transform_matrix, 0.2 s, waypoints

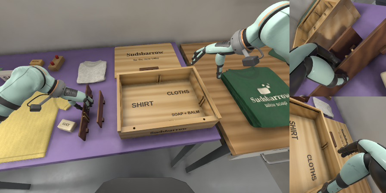R 500 -211 202, 0 0 -100, 71 70 0, 81, tips 13 -10 103, 18 89 104, 3 90 105. L 438 248 44, 0 -1 -100, -13 99 -1, 11, tips 13 -26 105, 18 -48 106, 4 -51 105. Base. Head 0 45. Camera 152 0 516, 59 0 -81, 0 -100 0
right matrix: -0.705 0.709 0.002 0.500 0.709 0.705 0.003 -0.211 0.001 0.004 -1.000 0.202; gripper: 0.081; thumb: 0.013 -0.010 0.103; index: 0.018 0.089 0.104; middle: 0.003 0.090 0.105
left matrix: -0.991 -0.130 0.004 0.438 -0.130 0.991 -0.006 0.248 -0.003 -0.007 -1.000 0.044; gripper: 0.011; thumb: 0.013 -0.026 0.105; index: 0.018 -0.048 0.106; middle: 0.004 -0.051 0.105
base: 0.000 0.000 0.000
head: 0.000 0.786

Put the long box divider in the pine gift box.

right matrix: -0.706 0.708 0.009 0.500 0.708 0.706 -0.001 -0.211 -0.007 0.006 -1.000 0.203
left matrix: -0.991 -0.130 0.004 0.438 -0.130 0.991 -0.006 0.248 -0.003 -0.007 -1.000 0.043; gripper: 0.000; thumb: 0.013 -0.031 0.105; index: 0.018 -0.041 0.106; middle: 0.004 -0.046 0.105
head: 0.015 0.783
